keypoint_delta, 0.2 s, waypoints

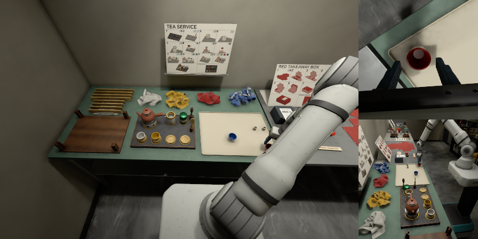R 534 738 412, -1 100 0, -89 0 45, 63. Base. Camera 806, 0 78 63, 100 0 0

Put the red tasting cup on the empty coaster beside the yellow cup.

R499530501 B501500500
